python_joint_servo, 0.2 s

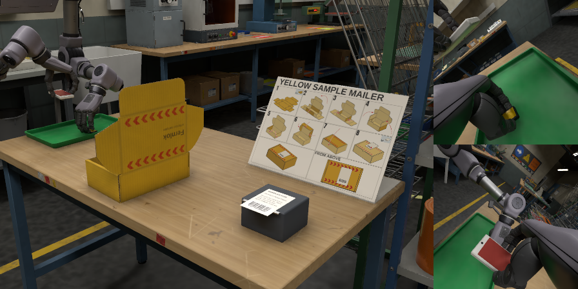R joints -4 -6 117 -146 106 107, 326 -40 982, 0 3 -100, 11 99 3, 45, tips 15 13 124, 23 73 126, 5 73 126, -13 72 122, -32 67 109. L joints -12 -3 94 -144 76 94, 314 47 820, 0 -2 -100, -21 98 -2, 19, tips 15 -26 124, 21 -59 126, 5 -59 125, -12 -58 122, -30 -54 109. Torso joints 567. Base. Camera 1781 -864 1342, -62 71 -33, 75 66 0
right.servo_j([-0.069, -0.101, 2.040, -2.548, 1.845, 1.870])
right.gripper.move(0.045)
right.move_thumb(0.015, 0.013, 0.124)
right.move_index(0.023, 0.073, 0.126)
right.move_middle(0.005, 0.073, 0.126)
right.move_ring(-0.013, 0.072, 0.122)
right.move_little(-0.032, 0.067, 0.109)
left.servo_j([-0.209, -0.048, 1.640, -2.513, 1.331, 1.648])
left.gripper.move(0.019)
left.move_thumb(0.015, -0.026, 0.124)
left.move_index(0.021, -0.059, 0.126)
left.move_middle(0.005, -0.059, 0.125)
left.move_ring(-0.012, -0.058, 0.122)
left.move_little(-0.030, -0.054, 0.109)
torso.move(0.567)
base.move(0.000, 0.000, 0.000)

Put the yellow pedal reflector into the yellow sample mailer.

right.gripper.move(0.030)
right.move_thumb(0.017, 0.037, 0.120)
right.move_index(0.022, 0.061, 0.123)
right.move_middle(0.005, 0.065, 0.123)
right.move_ring(-0.013, 0.069, 0.121)
right.move_little(-0.033, 0.067, 0.109)
left.servo_j([-0.215, -0.048, 1.718, -2.517, 1.390, 1.690])
left.gripper.move(0.004)
left.move_thumb(0.017, -0.049, 0.117)
left.move_index(0.021, -0.046, 0.121)
left.move_middle(0.005, -0.054, 0.123)
left.move_ring(-0.012, -0.055, 0.121)
